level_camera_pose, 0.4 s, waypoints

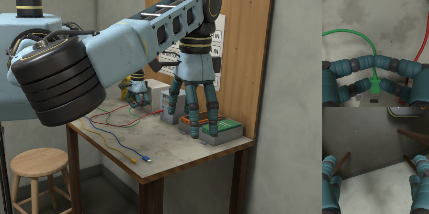R 66 236 643, 0 100 0, -29 0 96, 112, tips 19 -66 131, 19 66 131, -19 66 131, -19 -66 131. L -93 487 1425, -2 100 -2, -59 0 81, 0, tips 19 5 108, 19 -7 108, -19 -13 106, -19 13 106. Base. Camera 520, 1 32 95, 100 -2 0
R516559411500600500471500596112t500500500i500500500m500500500r500500500 L477622606498600498441500581000t500500500i500500500m500500500r500500500 B500500500

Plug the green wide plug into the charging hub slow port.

L480622608497600498443500582000t500489491i500517485m500514490r500486490
